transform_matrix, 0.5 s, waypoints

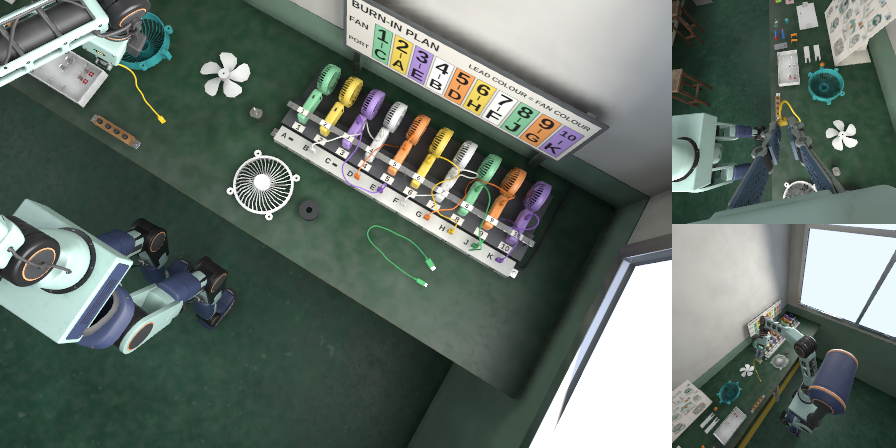R 438 49 426, -9 52 -85, 99 17 0, 15. Base. Camera 246 -600 1232, 16 12 -98, 52 -86 -1
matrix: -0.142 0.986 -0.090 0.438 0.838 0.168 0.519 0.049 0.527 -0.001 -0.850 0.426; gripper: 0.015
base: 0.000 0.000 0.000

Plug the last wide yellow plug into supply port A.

matrix: -0.169 0.980 -0.104 0.434 0.824 0.198 0.530 0.008 0.540 0.004 -0.841 0.426; gripper: 0.000
